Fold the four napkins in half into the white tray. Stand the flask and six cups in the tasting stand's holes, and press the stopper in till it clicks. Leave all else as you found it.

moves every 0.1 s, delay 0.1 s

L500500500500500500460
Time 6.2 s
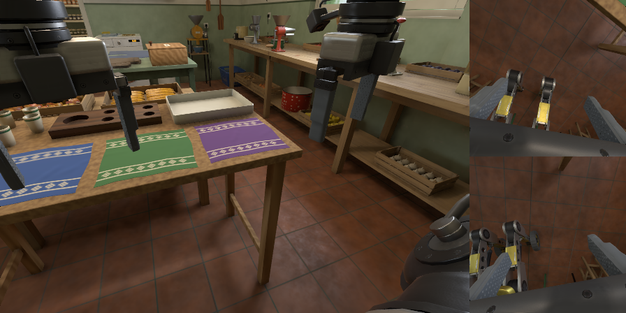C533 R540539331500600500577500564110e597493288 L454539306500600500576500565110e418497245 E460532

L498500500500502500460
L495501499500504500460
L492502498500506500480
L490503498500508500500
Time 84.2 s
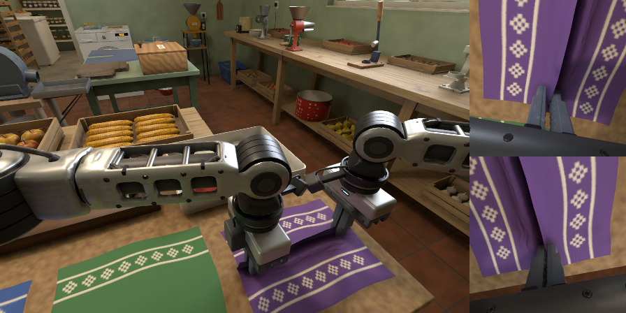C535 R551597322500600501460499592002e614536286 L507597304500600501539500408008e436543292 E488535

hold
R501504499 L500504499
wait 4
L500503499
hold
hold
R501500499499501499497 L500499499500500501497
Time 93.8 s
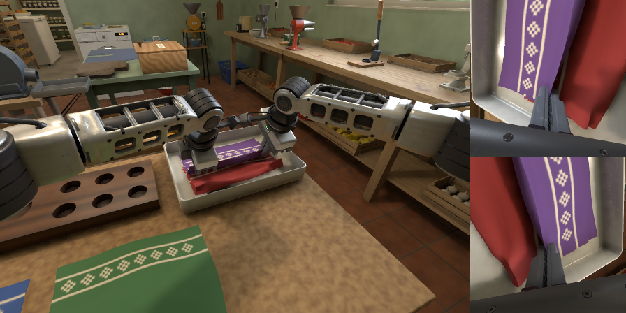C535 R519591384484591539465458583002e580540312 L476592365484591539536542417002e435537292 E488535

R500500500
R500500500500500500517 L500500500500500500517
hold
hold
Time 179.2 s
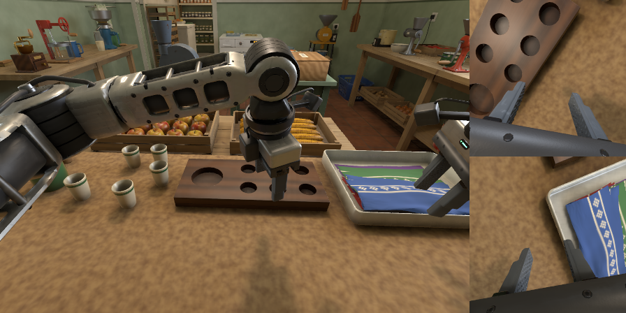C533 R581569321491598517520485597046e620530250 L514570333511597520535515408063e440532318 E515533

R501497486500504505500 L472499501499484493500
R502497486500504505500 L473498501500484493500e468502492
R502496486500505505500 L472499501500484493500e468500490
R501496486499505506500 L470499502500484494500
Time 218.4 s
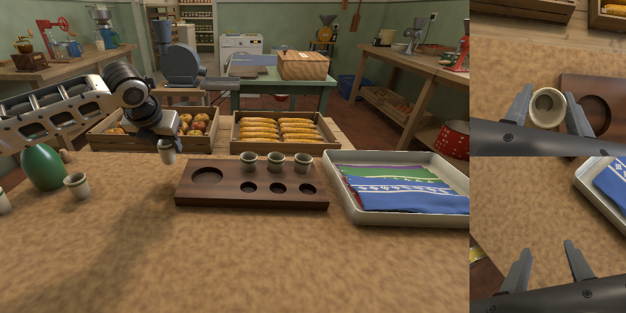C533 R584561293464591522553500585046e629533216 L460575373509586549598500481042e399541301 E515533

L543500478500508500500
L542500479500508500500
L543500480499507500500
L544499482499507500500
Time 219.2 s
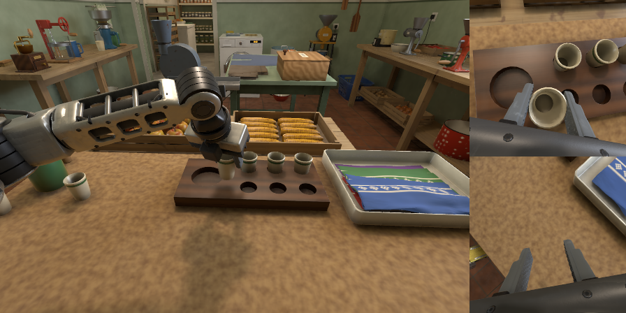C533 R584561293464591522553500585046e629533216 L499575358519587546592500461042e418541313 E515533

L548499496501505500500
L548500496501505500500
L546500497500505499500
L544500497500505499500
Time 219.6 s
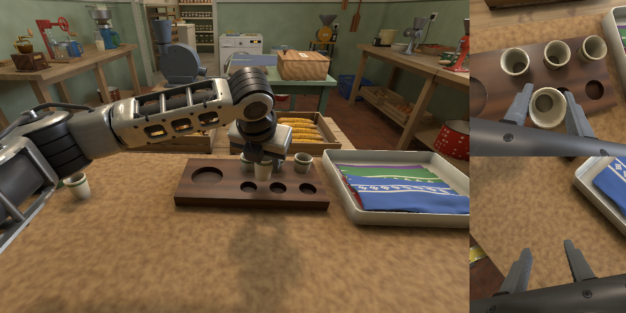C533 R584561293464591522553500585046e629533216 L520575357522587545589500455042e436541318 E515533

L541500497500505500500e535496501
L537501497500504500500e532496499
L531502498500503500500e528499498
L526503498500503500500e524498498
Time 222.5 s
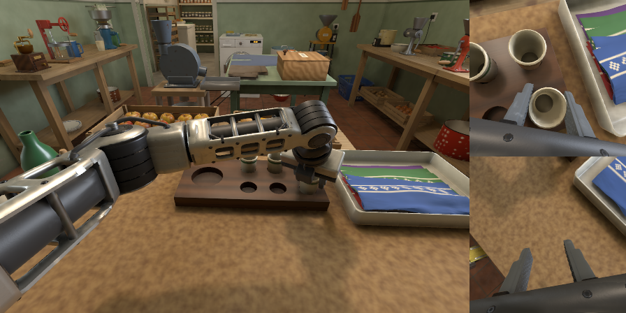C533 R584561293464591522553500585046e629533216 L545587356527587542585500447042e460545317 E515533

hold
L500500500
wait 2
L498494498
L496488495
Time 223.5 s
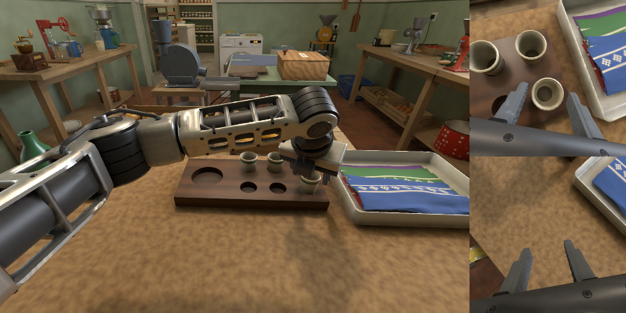C533 R584561293464591522553500585046e629533216 L542579352527586543585500447056e457542318 E515533

L480485493499498500500
L472490496499496500500
L463496498500494500500e467497501
L457500500500493500500e461499499
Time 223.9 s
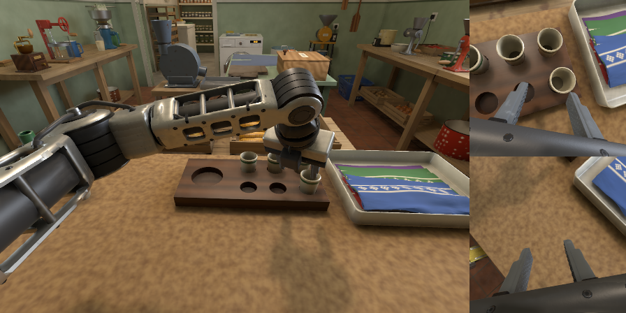C533 R584561293464591522553500585046e629534216 L532573349525587543587499451056e450540319 E515533

L454501500500493500500e461501497
L454502500500493501500e462502495
L454501500499492501500e464500493
L454500500499492500500
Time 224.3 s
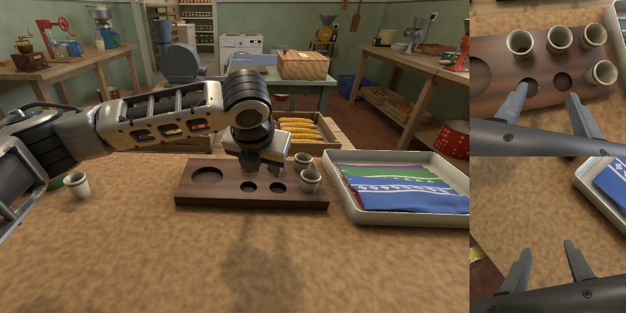C533 R584561293464591522553500585046e629533216 L512573349520586546592500461056e432540317 E515533

L454501500500493500500
L454502501500493500500
L454501501500492501500
L454501500500492501500
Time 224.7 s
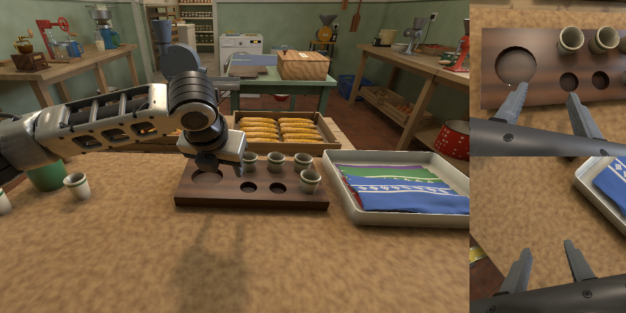C533 R584561293464591522553500585046e629533216 L492574349515586548596499471056e416541312 E515533

L454501500500493500500
L454501500499493500500
L454501500499493500500
L454501500500493500500e469494472
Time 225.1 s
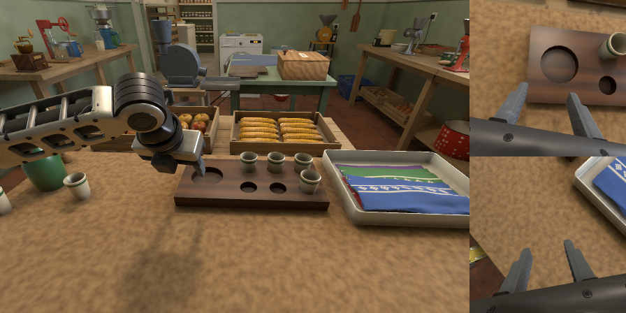C533 R584561293464591522553500585046e629533216 L471574349509587549598499482056e400541302 E515533

L454501500500493501500e471493471
L454501500500492501500
L454501500500492500500
L454501500500493500500
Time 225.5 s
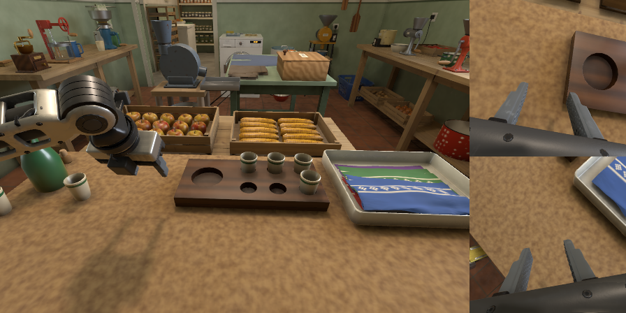C533 R584562293464591522553500585046e629534216 L451575349503587550600500494056e387539290 E515533

L454501500500493500500
L455501500500493500500
L457501500500493500500
L461501500500493500500
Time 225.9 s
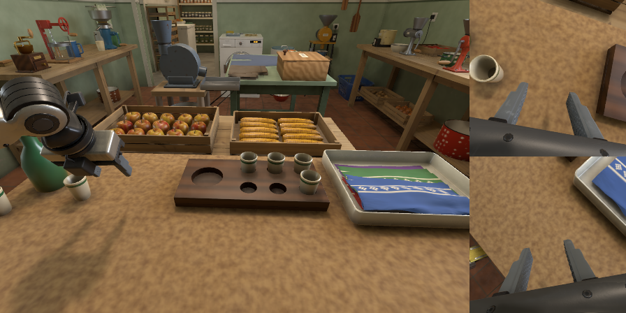C533 R584562293464591522553500585046e629534216 L431575349498587550600499504056e379537275 E515533

L465500500500494501500
L468500500500495501500
L473501499500496500500
L476501499500496500500
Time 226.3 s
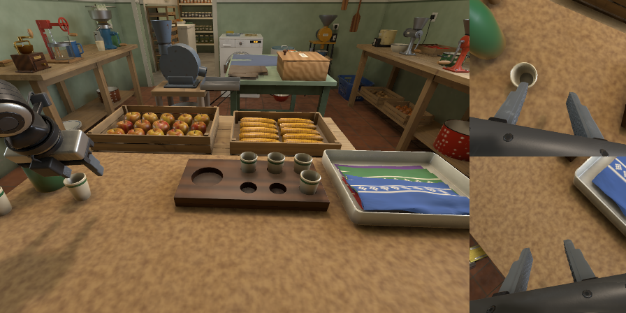C533 R584562293464591522553500585046e629534216 L416576349494587550599500513056e375535266 E515533

L480500500500497500500
L485500500500497500500
L491500500
hold
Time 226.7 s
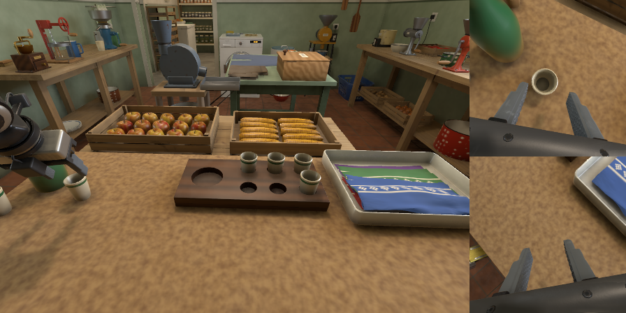C533 R584562293464591522553500585046e629534216 L408576348492587549599500517056e374533261 E515533

hold
hold
L500506503
L499511507
L498516510
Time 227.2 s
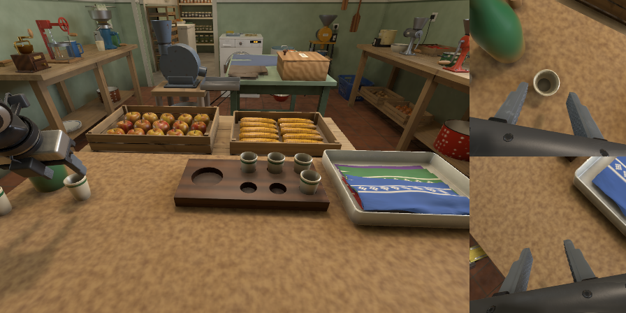C533 R584562293464591522553500585046e629534216 L408577349492587549598500517056e374533261 E515533

L498519511
L498520511
L498519511
L498516510
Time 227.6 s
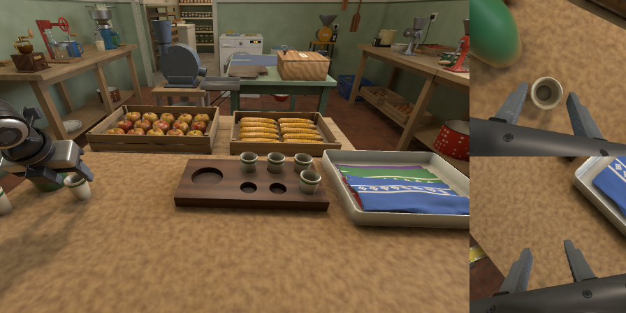C533 R584562293464591522553500585046e629534216 L407585353492587549598500517056e375534264 E515533

L498512508
L499507504
hold
hold
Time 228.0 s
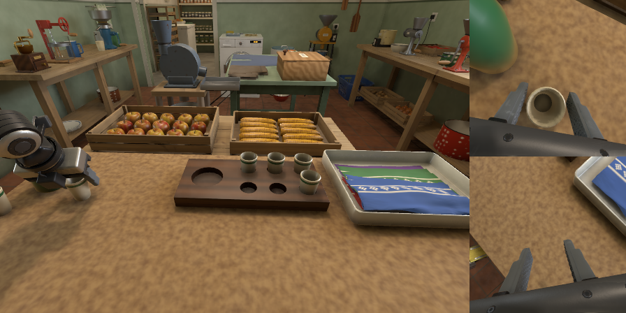C533 R584562293464591522553500585046e629533216 L406590357492587549599500517056e376536267 E515533

hold
L500500500500500500496
hold
L500500500500500500496
hold
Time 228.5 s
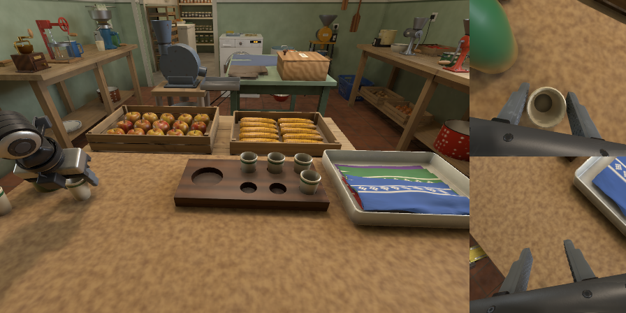C533 R584562293464591522553500585046e629534216 L406590357492587549599500517052e376536267 E515533

L500500500500500500496
hold
L500500500500500500496
hold
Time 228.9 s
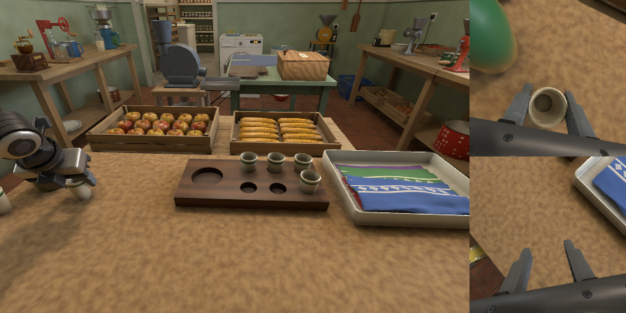C533 R584562293464591522553500585046e629534216 L406590357492587549599500517044e376536267 E515533

L500500500500500500496
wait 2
L500493500
L500486500
L501481500500501500500
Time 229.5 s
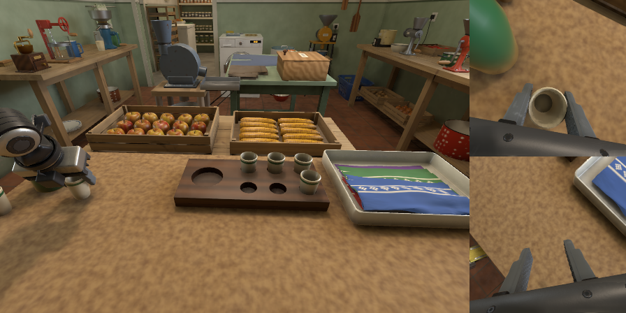C533 R584562293464591522553500585046e629534216 L406588357492587549599500517043e376536267 E515533

L502479500
L506479500500501501500
L512481501500502501500
L521485501500503500500
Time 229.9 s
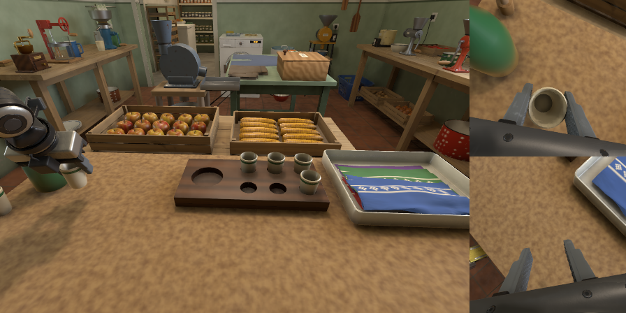C533 R584562293464591522553500585046e629534216 L408579357492587549599501516043e376535267 E515533

L529490500500505499500
L537495500500506500500
L544498500500507500500
L547500500500508500500e511504525
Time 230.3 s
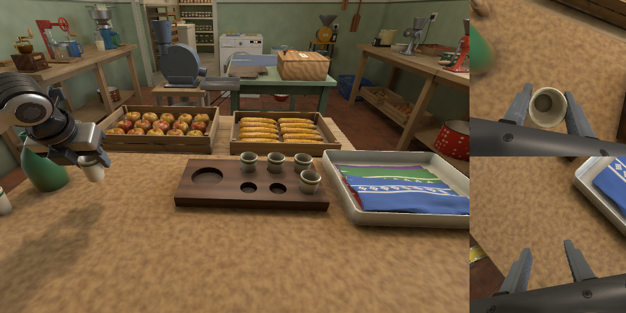C533 R584562293464591522553500585046e629534216 L422576357496587550600500508043e378537273 E515533

L546500499500508500500e513502525
L546500499500508500500e515502526
L546500499499508499500
L546500500500508500500
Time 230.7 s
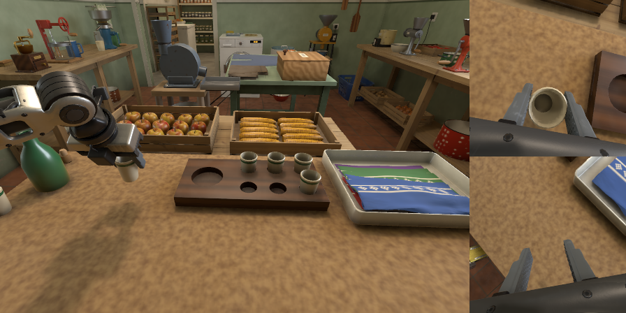C533 R584561293464591522553500585046e629533216 L442575357502587550600501496043e384538284 E515533

L546500500500508500500
L546500499500507500500
L546500500500507499500
L546500499500508499500
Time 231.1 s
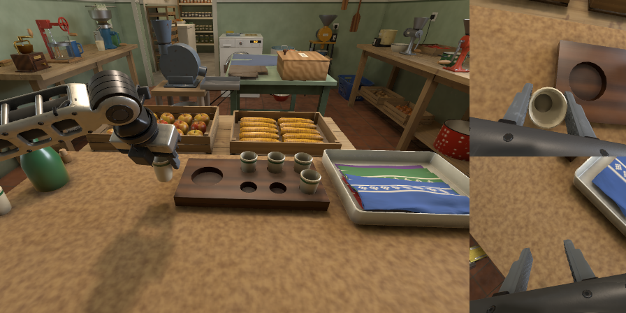C533 R584561293464591522553500585046e629533216 L463575357507587549599501484043e393540296 E515533

L546500499500508500500
L546499499500508500500e531499522
L546499499500508500500
L546500499500508500500
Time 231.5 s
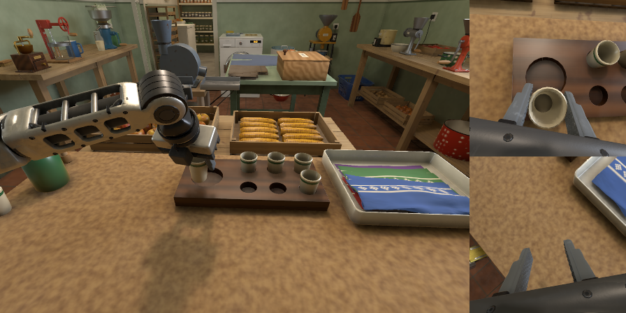C533 R584562293464591522553500585046e629534216 L483575356513587548596500473043e406541307 E515533

L546500499500508500500
L545500499500507499500
L545500499501507499500
L543500499501507500500e534498510
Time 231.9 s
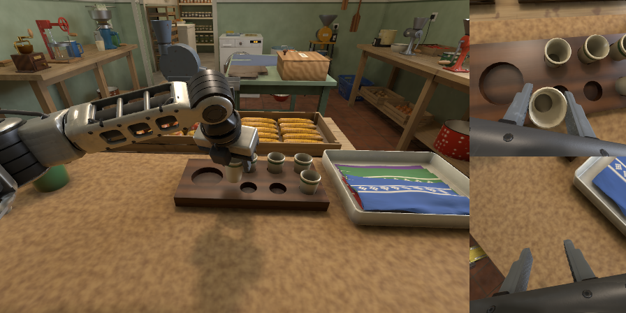C533 R584562293464591522553500585046e629534216 L503576356519587546593500462043e422542314 E515533

L540499499500507500500e533495508
L535500499500506500500
L530502500500505499500
L525504500500505499500
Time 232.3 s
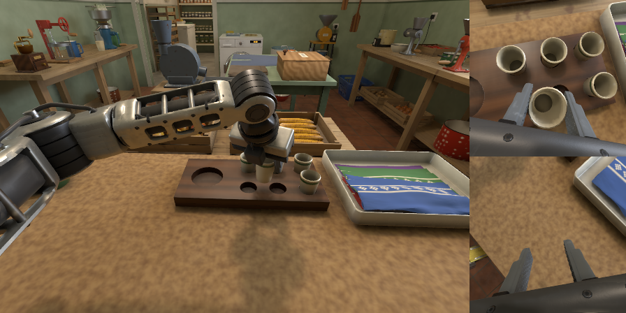C533 R584562293464591522553500585046e629533216 L520576356523587544588500453043e436541318 E515533

L520504499500504500500
L513507499
L505510500
L501507500
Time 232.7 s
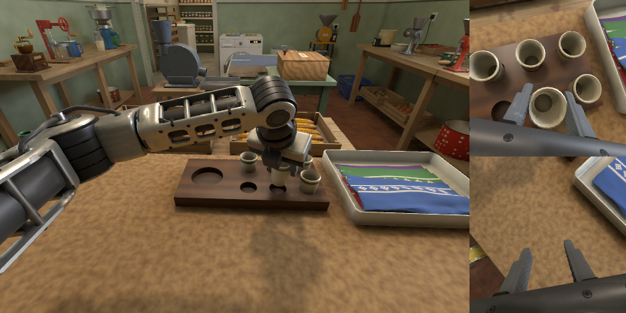C533 R584562293464591522553500585046e629533216 L527578356525587543586500449043e443542319 E515533

hold
hold
L500501500
L499503500
L499504500
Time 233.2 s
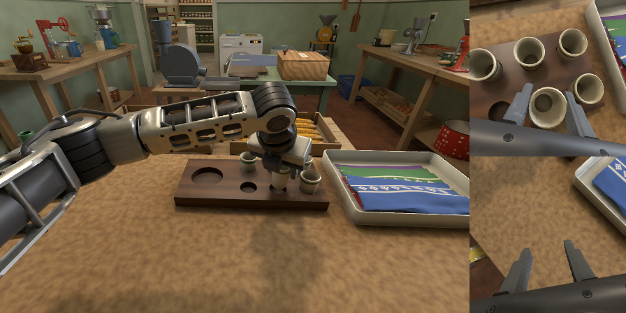C533 R584562293464591522553500585046e629533216 L527580356525587543586500449043e444543318 E515533

L499505500
L500506500
L500506500
L500505499
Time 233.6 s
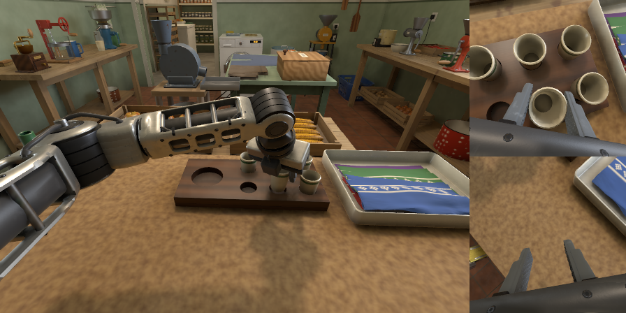C533 R584562293464591522553500585046e629534216 L527582356525587543586500449043e443544318 E515533

L500505499
L500506500
L500506501
L500505500
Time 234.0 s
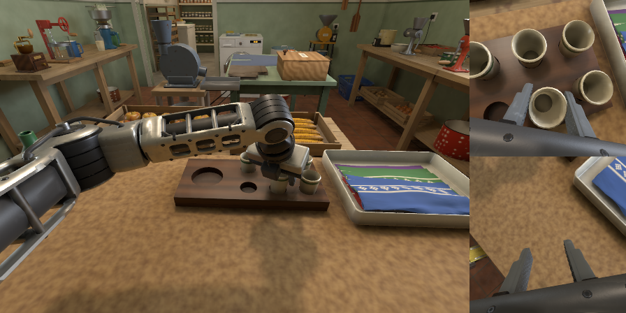C533 R584562293464591522553500585046e629533216 L527585356525587543586500450043e443545318 E515533

L500505500
L500505500
L500504500
hold
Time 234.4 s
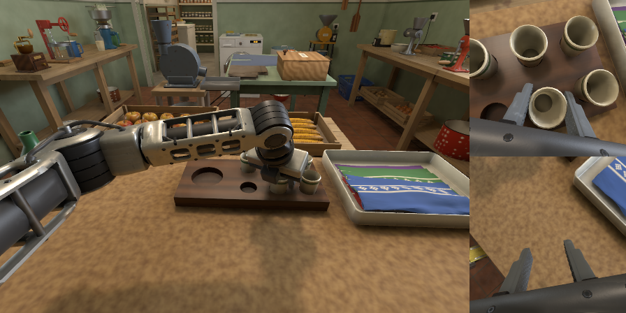C533 R584562293464591522553500585046e629533216 L527587356525587543586500449043e443547318 E515533

hold
L500501500500500500513
hold
hold
hold
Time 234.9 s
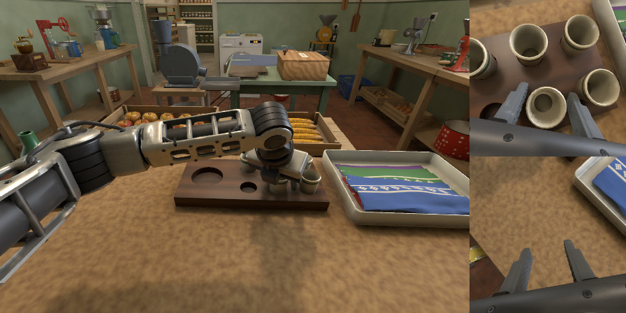C533 R584562293464591522553500585046e629533216 L527587356525587543586500449056e443547318 E515533

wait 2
L498494497
L496488494
L495484492
L495482491e493488501
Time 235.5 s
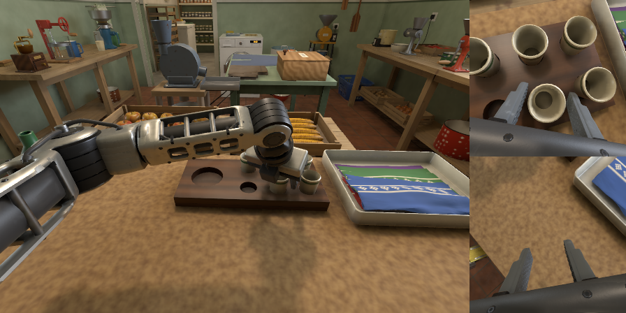C533 R584562293464591522553500585046e629533216 L526585354525587543586500450056e442546318 E515533

L492480491
L489480490500499500500
L482485491500497500500
L473490494500496500500
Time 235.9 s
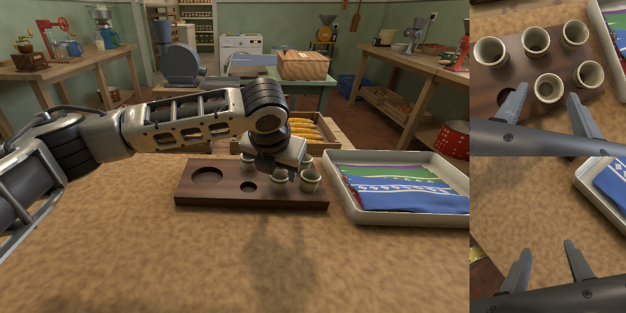C533 R584561293464591522553500585046e629533216 L523576350525587543587500450056e438541318 E515533

L465495496500495500500
L459499497500493500500
L455501497500492500500
L453502497500492500500
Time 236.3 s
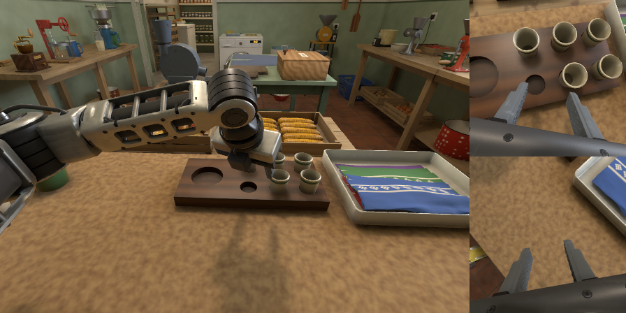C533 R584561293464591522553500585046e629533216 L508573348522586546590500457056e426541316 E515533

L452501497499492500500e461498483
L452501497499491500500e463496481
L453501496500491500500e463497478
L453502496500492501500
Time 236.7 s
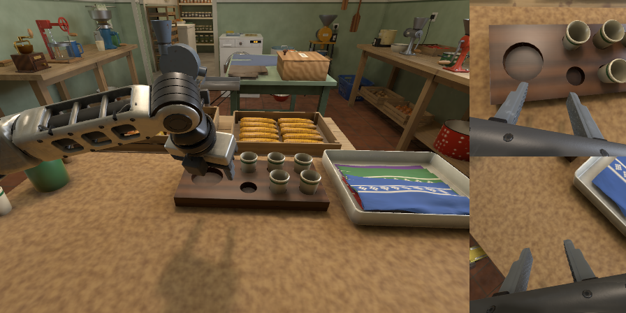C533 R584562293464591522553500585046e629533216 L487574346516586548595499469056e409541308 E515533

L453501497500492501500
L453501497500492500500
L452501497500492500500
L452501497499492500500
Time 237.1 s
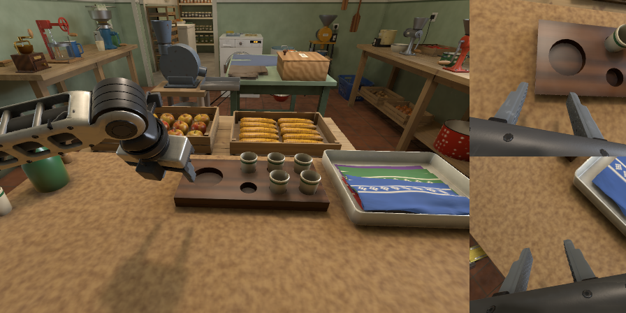C533 R584562293464591522553500585046e629534216 L467575345510586550598500481056e393540296 E515533

L453501497499492500500
L453501496500491500500
L453501496500491501500
L453500497500492501500
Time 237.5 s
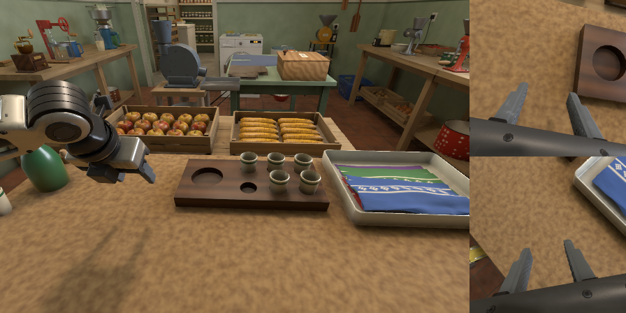C533 R584562293464591522553500585046e629534216 L446575343504587550600499494056e381538280 E515533

L452500497500492500500
L452501496500492500500
L452501496500492500500e490494465
L453501496500491500500e493496468
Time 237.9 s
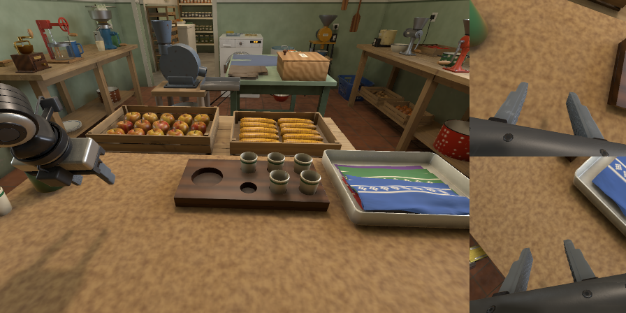C533 R584562293464591522553500585046e629534216 L425575342497586550600500506056e375534264 E515533

L453501497500491500500e495496471
L453501496500492500500
L454501496500492500500
L456501496500492500500
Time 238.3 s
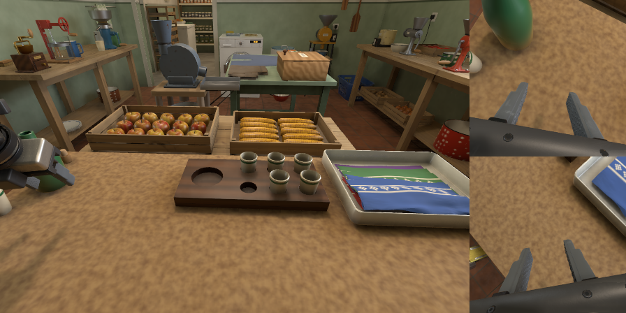C533 R584562293464591522553500585046e629533216 L404576340492586550598499518056e372532250 E515533

L459501497500493500500
L462501497500493501500
L466501497500494501500
L470500497500495500500
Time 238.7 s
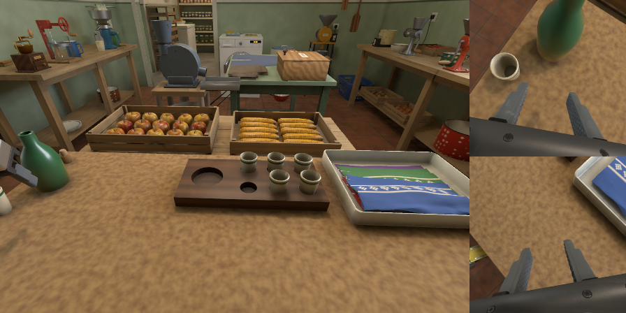C533 R584562293464591522553500585046e629533216 L386576338486586548596499529056e372530243 E515533

L473500498500495500500e500502494
L477500498500496500500
L481500499500497500500
L485500499500497500500
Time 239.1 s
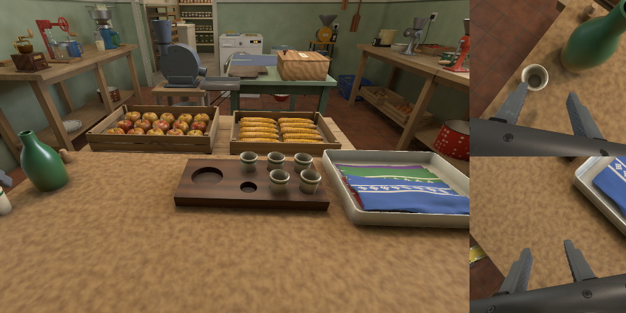C533 R584561293464591522553500585046e629533216 L374576337483586547593499536056e372530240 E515533

L491501499
hold
hold
hold
